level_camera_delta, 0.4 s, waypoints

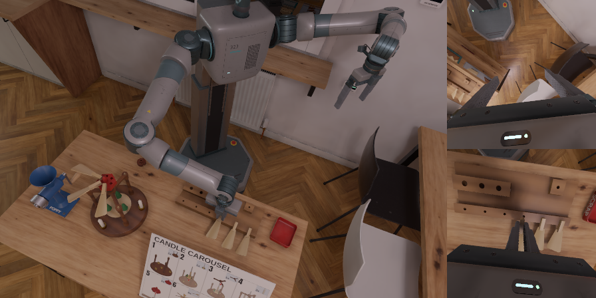R 98 1101 468, 2 100 4, 91 0 -41, 11. L 609 780 861, 0 100 0, 90 0 44, 128. Base. Camera 1185, 8 80 59, 100 -10 0

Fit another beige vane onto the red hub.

R420390510500562501496 L500500499 B500499500
